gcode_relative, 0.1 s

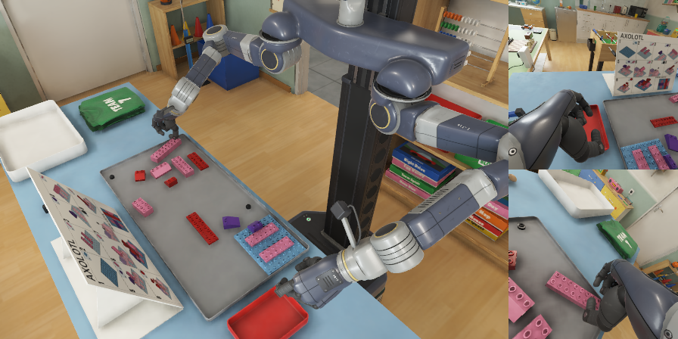R 409 -435 837, 0 0 -100, 33 -94 0, 12, tips 17 28 106, 18 66 107, 6 44 75, -10 40 66, -22 39 60. L 513 303 950, -4 -68 -73, -99 -5 10, 15, tips 17 -26 107, 17 -67 108, 6 -44 74, -10 -40 66, -22 -39 59. Base. Camera 831 625 1649, -45 -60 -67, -78 63 -4

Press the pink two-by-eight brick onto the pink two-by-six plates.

T1 G91 G1 X0.7 Y0.3 Z-4.8 A0.0 B0.0 C0.0 S11.2
T2 G91 G1 X0.0 Y0.0 Z0.0 A0.0 B0.0 C0.0 S15.0
